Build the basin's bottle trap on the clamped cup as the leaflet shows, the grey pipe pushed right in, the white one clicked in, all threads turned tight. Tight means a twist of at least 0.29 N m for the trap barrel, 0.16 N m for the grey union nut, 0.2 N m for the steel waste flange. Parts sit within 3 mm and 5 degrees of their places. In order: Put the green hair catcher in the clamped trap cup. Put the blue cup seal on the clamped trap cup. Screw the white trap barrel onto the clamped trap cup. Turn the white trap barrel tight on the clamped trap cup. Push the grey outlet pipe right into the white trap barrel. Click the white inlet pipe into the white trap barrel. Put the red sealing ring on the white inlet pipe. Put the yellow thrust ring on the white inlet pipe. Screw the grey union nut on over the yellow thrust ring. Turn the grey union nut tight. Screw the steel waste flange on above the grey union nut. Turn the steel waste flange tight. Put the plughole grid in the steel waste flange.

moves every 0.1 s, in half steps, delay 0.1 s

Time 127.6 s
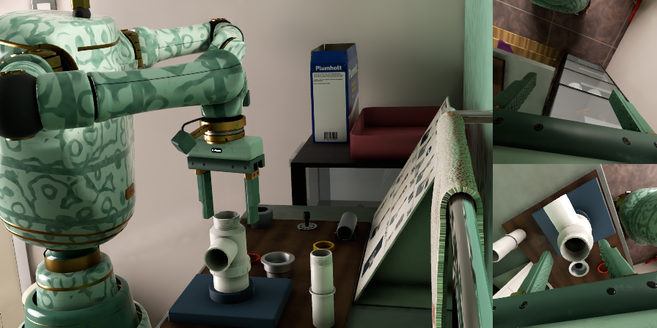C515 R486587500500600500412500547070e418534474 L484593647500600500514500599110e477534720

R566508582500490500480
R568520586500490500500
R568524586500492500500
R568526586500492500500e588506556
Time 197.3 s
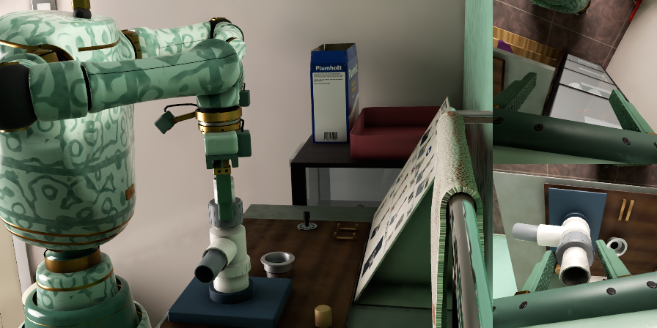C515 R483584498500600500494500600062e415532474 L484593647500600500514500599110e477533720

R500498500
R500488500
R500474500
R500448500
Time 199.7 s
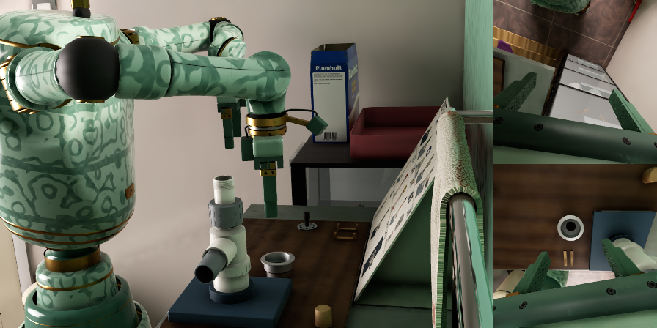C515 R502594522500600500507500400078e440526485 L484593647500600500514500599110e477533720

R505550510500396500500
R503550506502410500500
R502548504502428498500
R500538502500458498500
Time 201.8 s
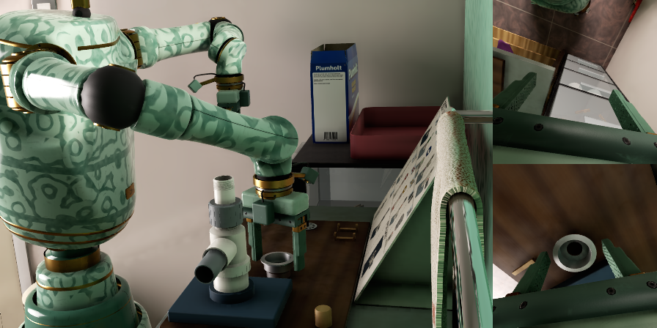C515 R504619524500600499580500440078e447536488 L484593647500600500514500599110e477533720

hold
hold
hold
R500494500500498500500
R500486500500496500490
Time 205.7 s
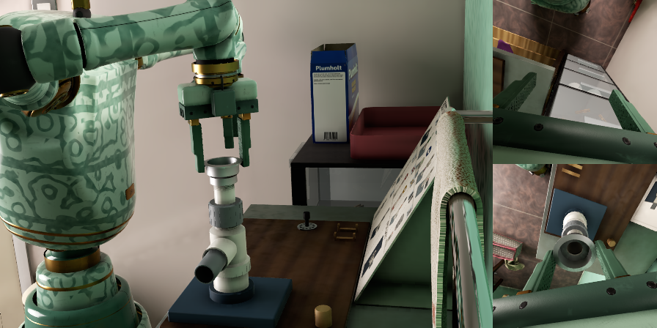C515 R483567498500600500596500527059e415520475 L484593648500600500514500599110e477533720

R498502500500518498500
R498502500500538498500
R498502498500568500500
R498502498500594500500
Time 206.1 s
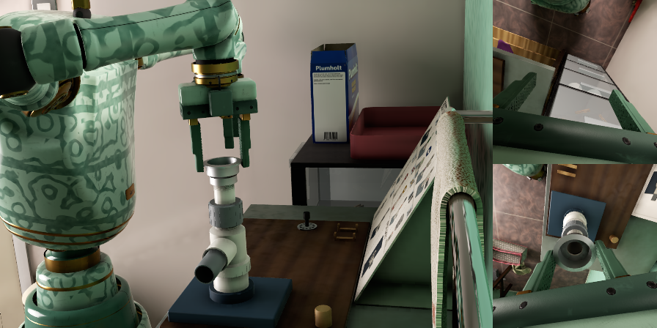C515 R483567498500600500599500513059e415521475 L484593647500600500514500599110e477533720

R498500498500608500500
R498500498500610500500e500500500
R498500498500614500500
R498500498500612500500
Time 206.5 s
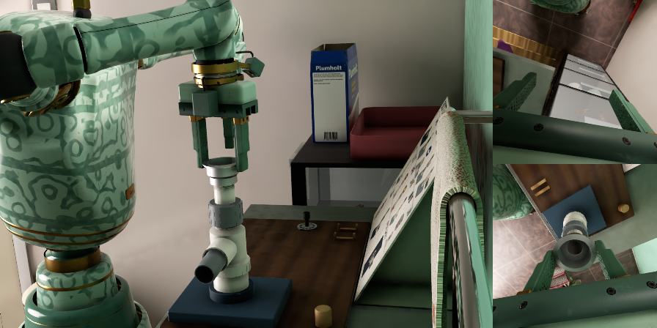C515 R483567498500600500581500442059e415522475 L484593648500600500514500599110e477533720

R498500498500614500500
R498500498500612500500
R498500498500612500500
R498500498500614500500
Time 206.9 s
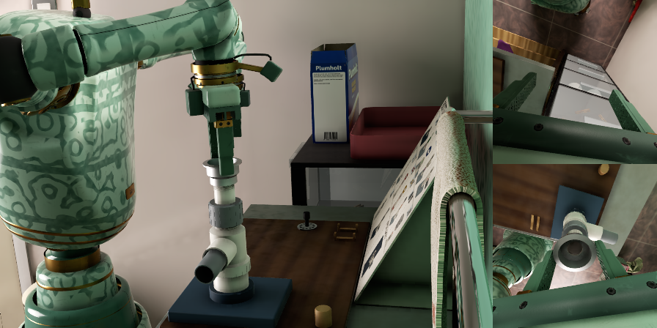C515 R483567498500600500513500401059e415523475 L484593648500600500514500599110e477533720

R498500498500614500500
R498500498500612500500e502500502
R498500498500614500500
R498500498500614500500
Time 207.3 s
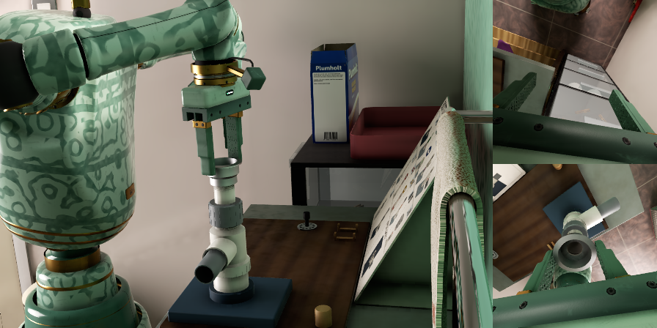C515 R483567498501600500435501424059e415525475 L484593648500600500514500599110e477533720

R498500498500614500500
R498500498500612500500
R498500498500614500500
R498500498500614500500
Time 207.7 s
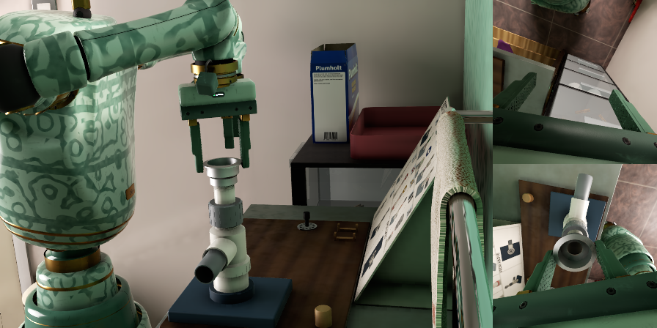C515 R483567498501600500400501497059e415526474 L484593648500600500514500599110e477533720

R498500498500614500500
R498500498500612500500e500502498
R498500498500610500500
R498500498500604500500
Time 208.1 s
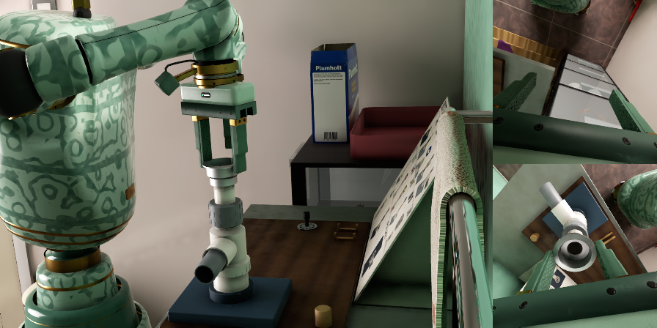C515 R483567498501600500431500572059e416527474 L484593648500600500514500599110e477533720

R498500498500580500500
R498500498500554500500
R498500498500528500500
hold
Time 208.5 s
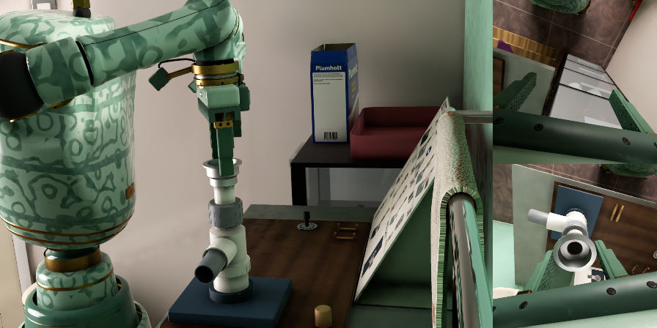C515 R484567498500600500486500599059e416529474 L484593648500600500514500599110e477533720

hold
R498500498500500500511
hold
R498498500500496500500
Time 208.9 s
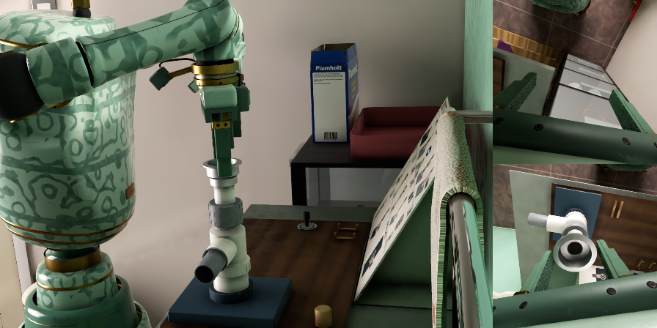C515 R483567498500600500488500599070e416529474 L484593647500600500514500599110e477533720

R500498502500480500500
R500498502500460500500
R500500500500430500500
R498500500500404500500e496488500 Le500498500
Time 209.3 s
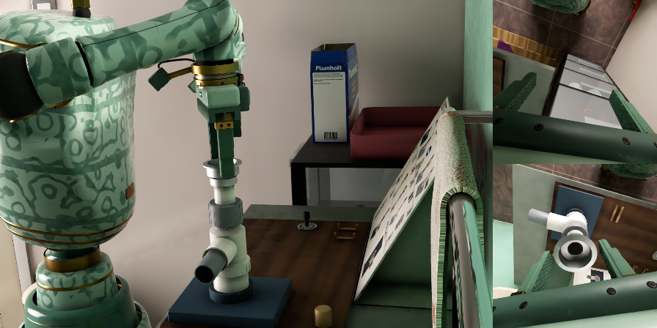C515 R483567498500600500474500597070e416528474 L484593647500600500514500599110e477533720

R498498500500388500500
R498498500500384500500
R500500500500384500500
R500500500500384500500
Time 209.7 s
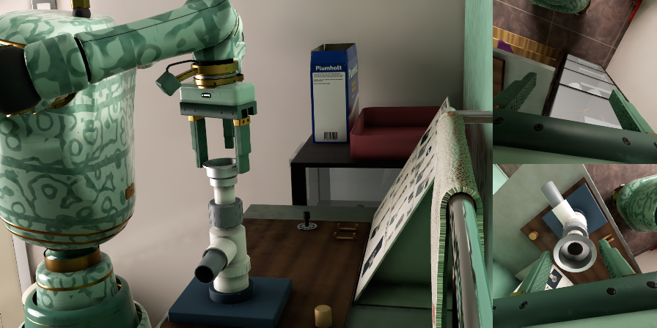C515 R483567498500600500414500552070e416527474 L484593647500600500514500599110e477533720

R500498500500386498500
R498498500500384498500
R498498500500384500500
R500498502498384500500e498488502
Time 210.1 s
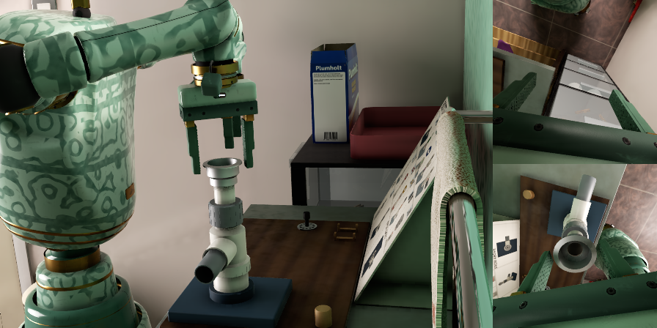C515 R483567498501600500405501469070e415526474 L484593647500600500514500599110e477533720

R500500502500384500500 Le500508502
R498500500500384500500
R498500500500384500500e494492501
R500498500500384498500
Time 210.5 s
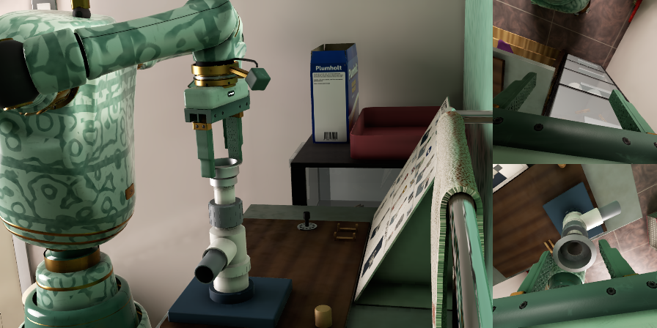C515 R483568498500600500461500408070e415525475 L484593648500600500514500599110e477534720

R498498500500384500500
R498498500500386500500
R500498500500386500500
R500500500500386500500
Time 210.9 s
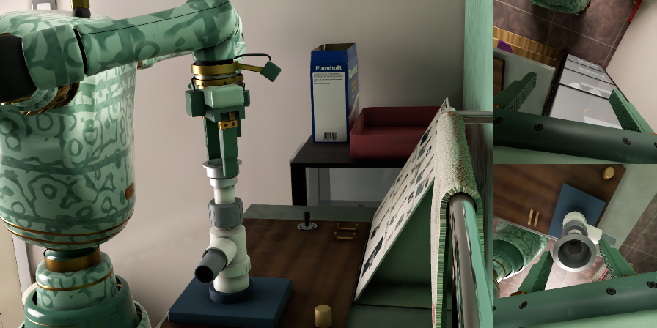C515 R483567498500600500553500415070e415523475 L484593647500600500514500599110e477534720

R500500500500386500500
R498500500500386500500e498490502
R498498500500384500500
R500498502500386500500
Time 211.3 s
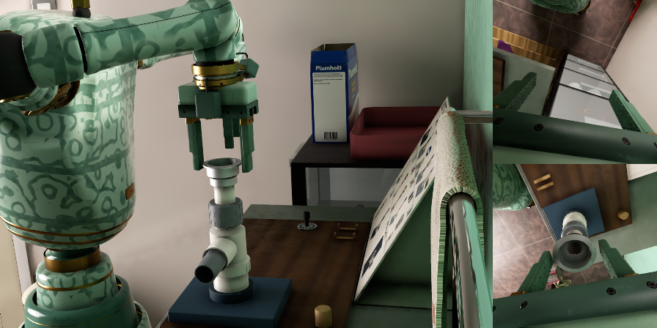C515 R483568498500600500599500484070e415521475 L484593647500600500514500599110e477534720

R500498500500386500500
R498500500500390500500
R498500500500416500500
R500498500500444500500
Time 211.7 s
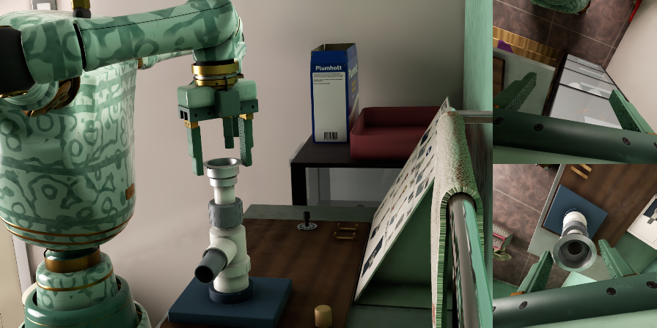C515 R483568498500600500585500553070e415520475 L484593647500600500514500599110e477534720

R500498500500472500500
R498500502500490500481
R498500500
hold
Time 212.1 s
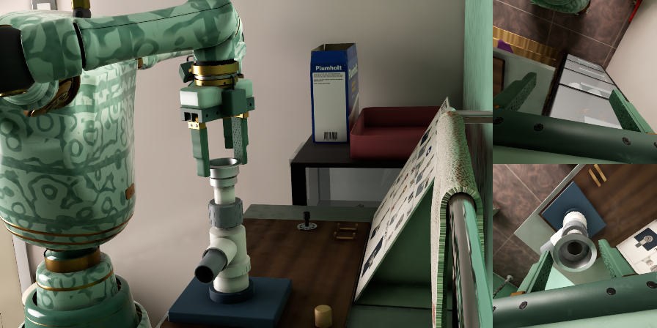C515 R483567498500600500568500573061e415520475 L484593647500600500514500599110e477534720

hold
R500498500500504500500
R500498500500520500500
R500500500500540500490e498496500
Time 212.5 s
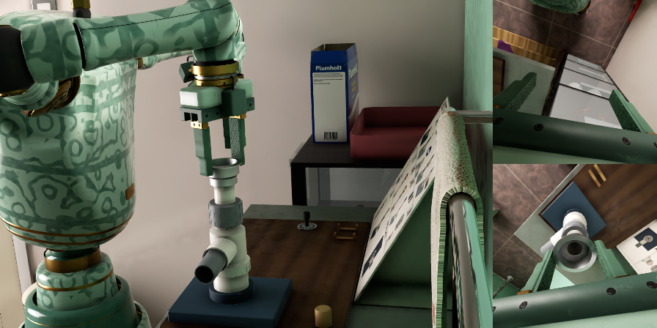C515 R483567498500600500570500572059e415520475 L484593647500600500514500599110e477534720

R500500500500570500500
R498500500500596500500
R498500500500610500500
R500500500500614500500
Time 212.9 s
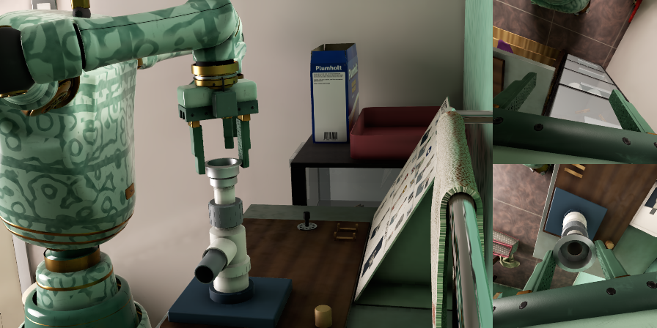C515 R483568498500600500597500523058e415520475 L484593647500600500514500599110e477534720

R500500500500614500500
R498500500500616500500
R498500500500616500500e500502500
R498500500500616500500
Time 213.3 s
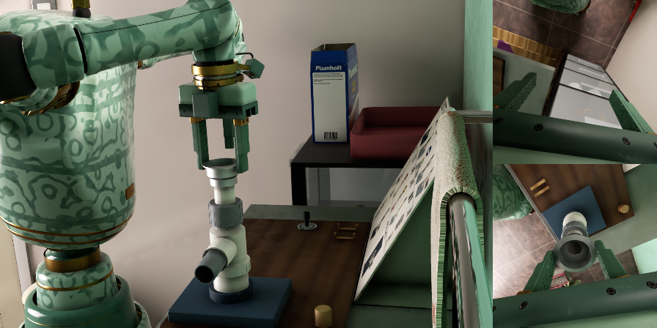C515 R483568498500600500582500442058e415522475 L484593647500600500514500599110e477534720

R500500500500616500500
R500500500500616500500
R498500500500614500500
R498500500500614500500
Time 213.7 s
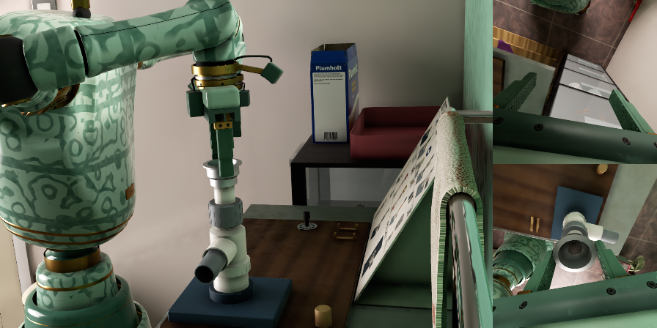C515 R483568498500600500509500400058e415523475 L484593647500600500514500599110e477534720

R498500500500614500500
R498500500500616500500e498500500
R500500500500616500500
R500500500500616500500
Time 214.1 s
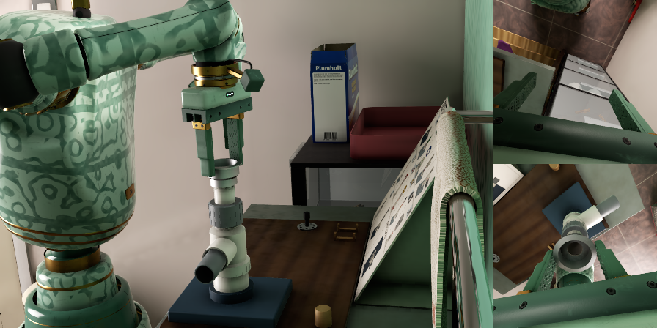C515 R483568498500600500424500435058e415525475 L484593648500600500514500599110e477534720

R498500500500614500500
R498500500500614500500
R498500498500616500500
R498500498500616500500
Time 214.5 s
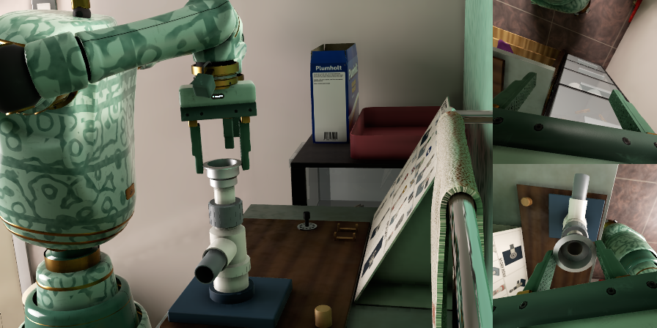C515 R483568498500600500400500503058e416526474 L484593647500600500514500599110e477534720

R500500500500616500500
R500500500500616500500e500502498
R500500498500612500500
R498500498500608500500
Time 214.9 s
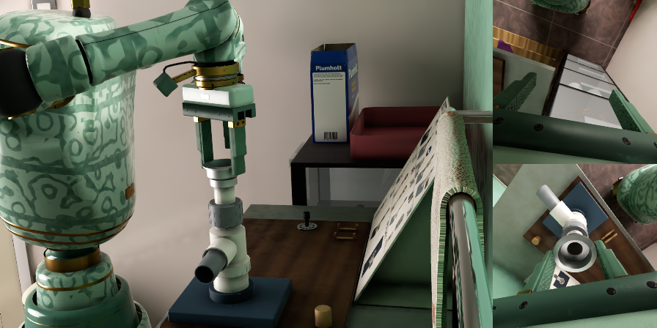C515 R483568498500600500437500577058e416527474 L484593647500600500514500599110e477534720

R498500498500584500500
R498500498500556500500
R498498498500528500500
R500498498500510500500
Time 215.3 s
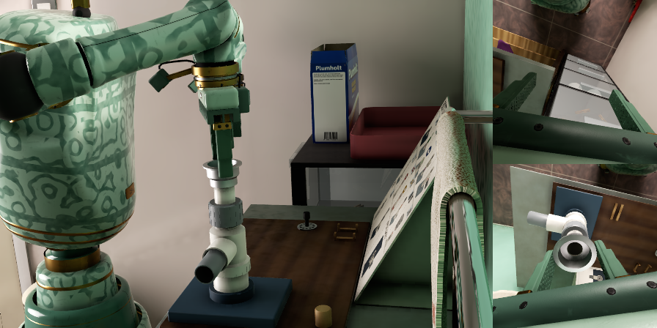C515 R483568498500600500486500599058e416529474 L484593648500600500514500599110e477534720

hold
hold
R498498498500498500511
hold
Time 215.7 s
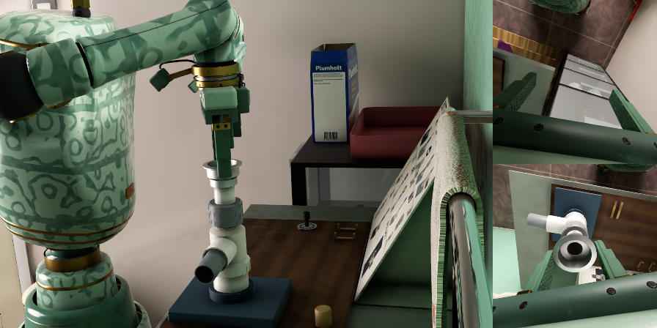C515 R483568498500600500488500599058e416529474 L484593648500600500514500599110e477534720

hold
R500500502
R500500502500498500500
R500500500500482500500
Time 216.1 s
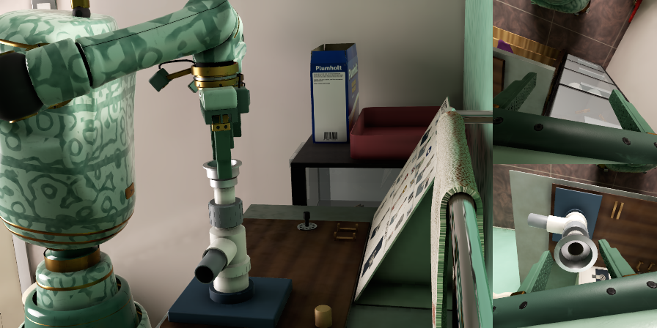C515 R483568498500600500487500599069e416529474 L484593647500600500514500599110e477534720

R498498500500462498500
R498498500500432498500
R498498500500406500500
R500500500498392500500e500488502 Le500500502
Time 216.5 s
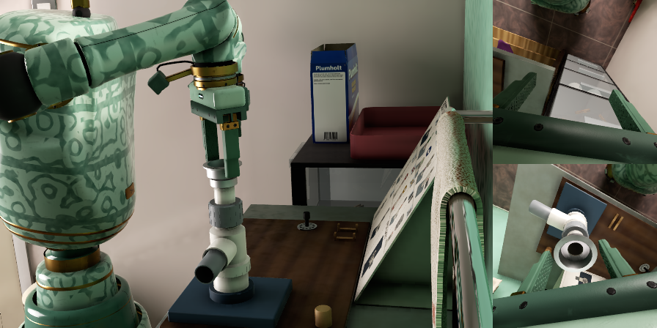C515 R483568498501600500451500587069e416528474 L484593647500600500514500599110e477534720

R500500502498388500500
R500498502500386500500
R498498500500386500500
R498498500500386500500
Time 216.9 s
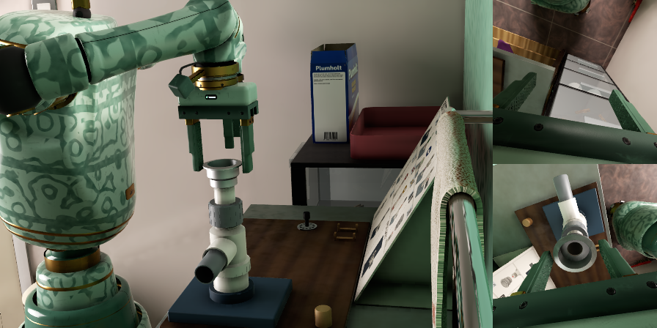C515 R483568498500600500403500523069e416527474 L484593647500600500514500599110e477534720

R498500500500386500500
R500500500500388500500e496490502
R500500500500386500500
R500498500500388498500
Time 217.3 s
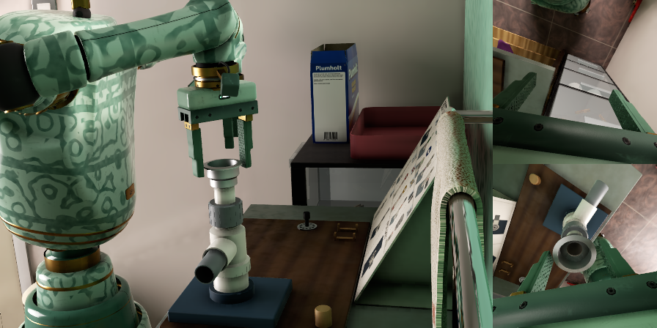C515 R483568498500600500418500443069e415525475 L484593647500600500514500599110e477534720

R500498500500388498500
R498498500500386500500
R498500500500386500500
R498500500500386500500e498490502
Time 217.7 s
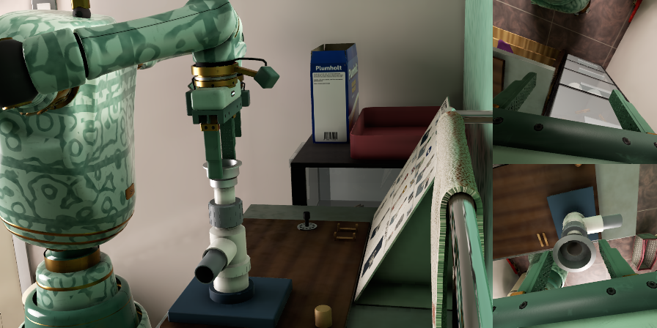C515 R483568498500600500487500401069e415524475 L484593647500600500514500599110e477534720

R500498500500386500500
R500498502500386500500
R498500500500386500500
R498500500500386498500
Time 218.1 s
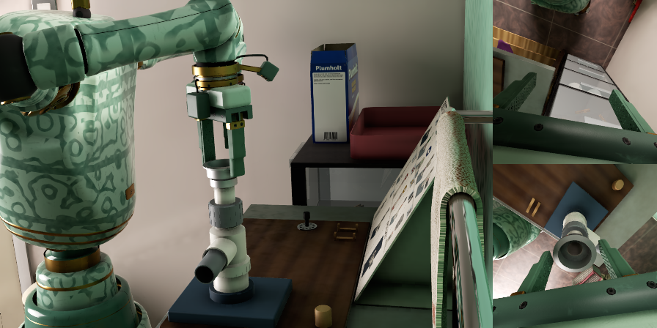C515 R483568498500600500565500424069e415523475 L484593647500600500514500599110e477534720

R500498500500386498500
R500498500500386500500e498488502
R498498500500388500500
R498498500500390500500
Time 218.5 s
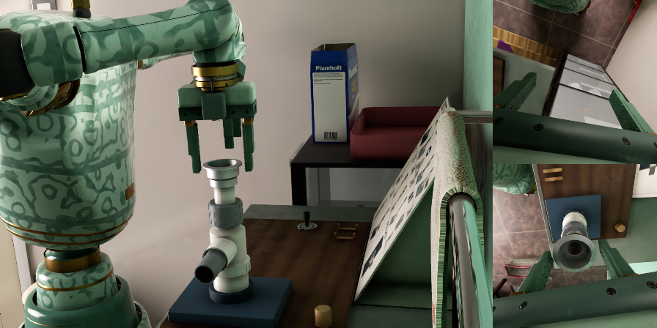C515 R483568498500600500600500498069e415521475 L484593647500600500514500599110e477534720

R498500500500394500500
R500500500500418500500
R500500502500446500500
R500498502500472500500
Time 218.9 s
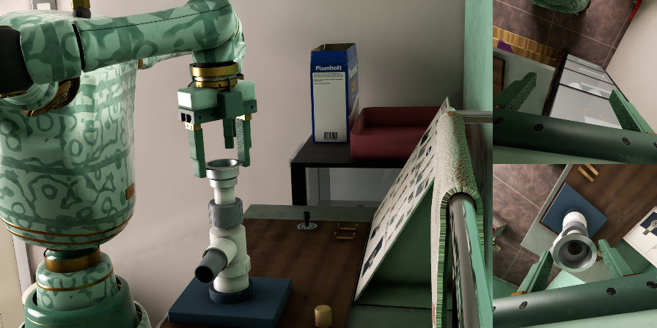C515 R483568498500600500579499562069e414520475 L484593647500600500514500599110e477534720

R498498500498492500481
hold
R498500500500500500500
hold
R498500500500504500500
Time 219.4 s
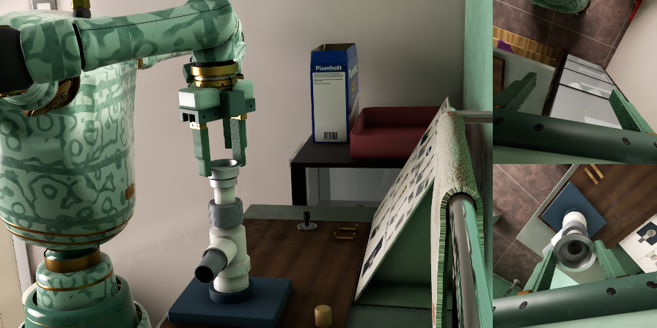C515 R483568498501600500574499568058e414520475 L484593647500600500514500599110e477534720

R498500500500520500490
R500500500500542500500
R500500500500572502500
R498502500500600500500e500500500
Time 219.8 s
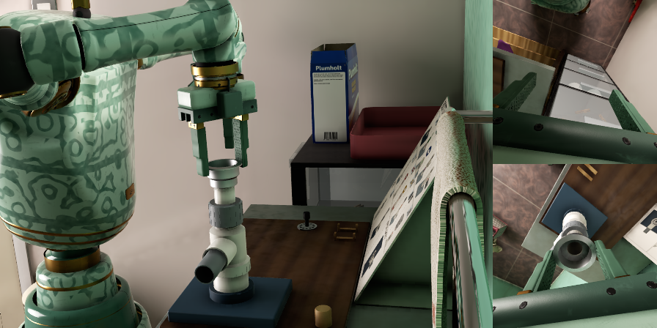C515 R483568498501600500587500550058e414521475 L484593647500600500514500599110e477534720

R498502500500614500500
R498502500500616500500
R498502500500616500500
R500502500502620500500
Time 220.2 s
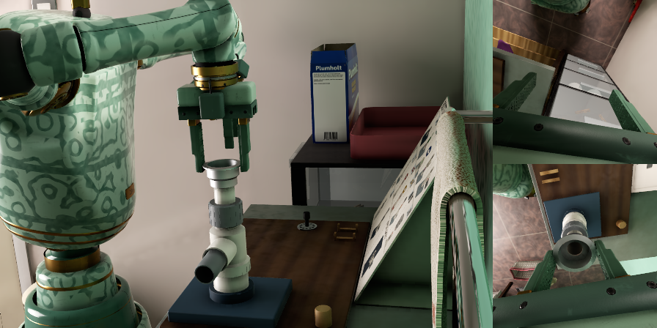C515 R483568498501600500596499471058e415521475 L484593647500600500514500599110e477534720

R500502500502620500500
R498502500500616500500
R498502500500616500500
R500502500502618500500e500502500
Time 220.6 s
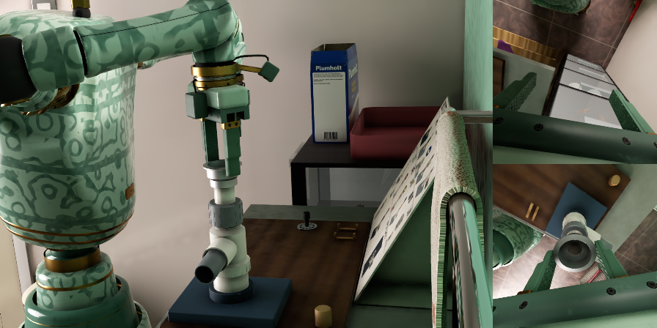C515 R483568498501600500539499408058e415523475 L484593647500600500514500599110e477534720

R500502500502618500500
R500502500500618500500
R500500500502620500500
R498500500502618500500
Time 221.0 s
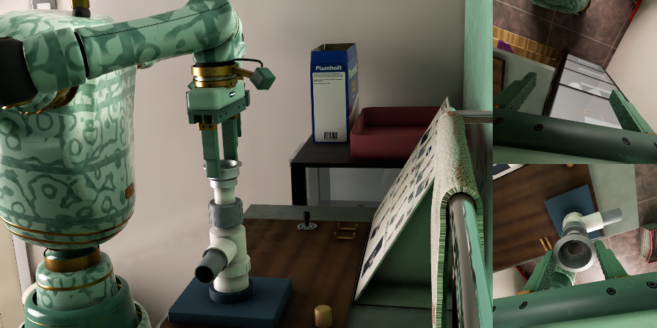C515 R483568498500600499455500411058e415524475 L484593648500600500514500599110e477533720

R500500500502618500500
R500500500500616500500
R500500500500618498500e496504500
R500500498500620498500
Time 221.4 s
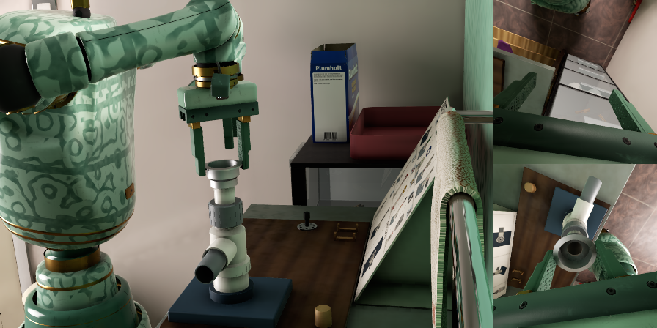C515 R483568498500600500403500477058e416526475 L484593647500600500514500599110e477533720

R500500498500620500500
R498500498500616498500
R498500498500618498500
R500500498500618500500
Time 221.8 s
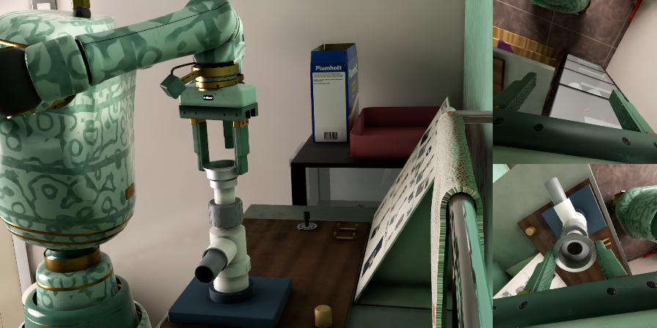C515 R483568498500600500420500560058e416527474 L484593648500600500514500599110e477534720

R500500498500618500500e500502498
R498500498500610500500
R498500498500586500500
R498500498500558500500
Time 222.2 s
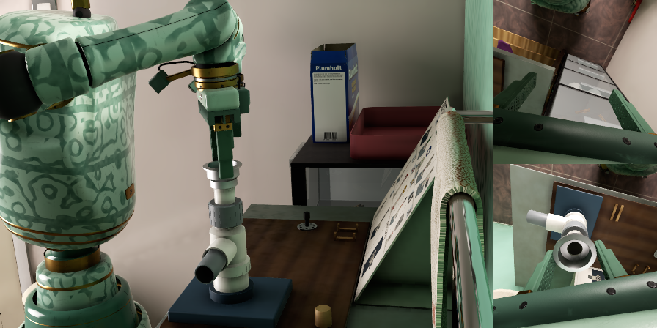C515 R483568498500600500489500599058e416528474 L484593648500600500514500599110e477534720

R498500498500530500500
hold
hold
R498500498498500500512
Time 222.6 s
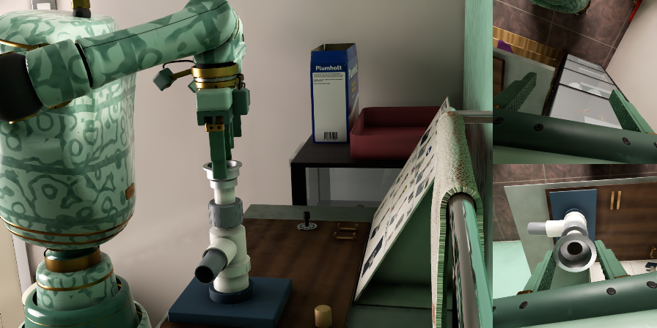C515 R483568498501600500509500600058e416529474 L484593648500600500514500599110e477534720

hold
hold
hold
R500498502500496500500
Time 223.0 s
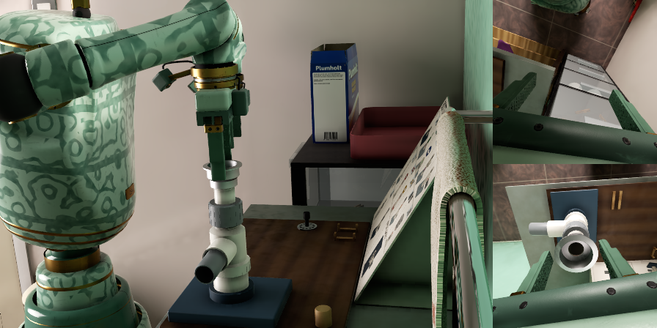C515 R483568497500600500509500600070e416529474 L484593647500600500514500599110e477534720

R500498502500482500500
R500500500500464500500
R498500500500436500500
R498500500500410500500
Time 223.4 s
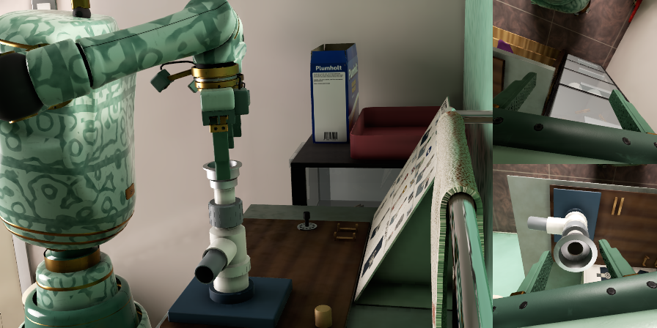C515 R483569498500600500489500599070e416529474 L484593647500600500514500599110e477534720

R498498500500396500500
R500498500500394500500e500490500
R500498500500390500500
R500498500500390500500
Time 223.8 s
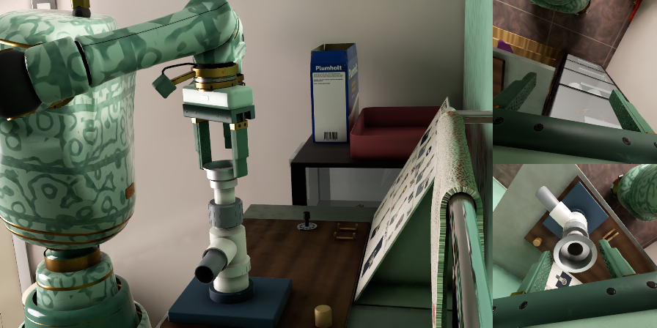C515 R483568498500600500424500565070e416528474 L484593647500600500514500599110e477533720

R498500502500390500500
R500500502500390500500
R498498500500388500500
R498498500500390500500e496488500 Le500500502
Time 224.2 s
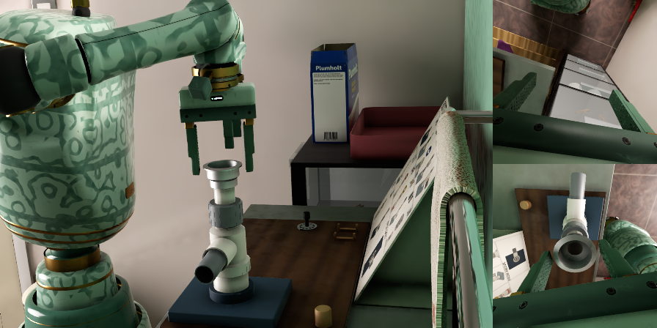C515 R483568498500600500401500489070e416527474 L484593647500600500514500599110e477533720

R500498500500390498500
R500498500500390498500
R498498500500392500500
R498500500500390500500
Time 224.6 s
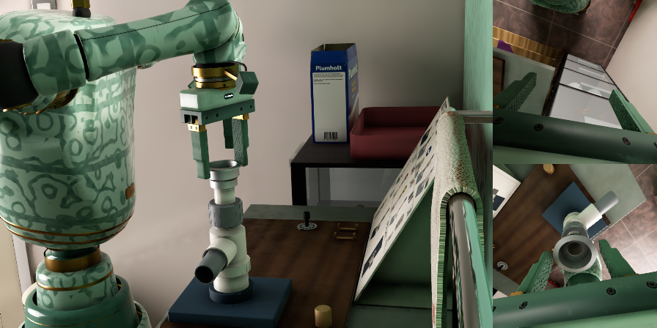C515 R483568498501600500439501421070e415525474 L484593647500600500514500599110e477533720

R500500500500392500500
R500498500500400500500
R498498500500422498500
R498500500500448498500e498492502
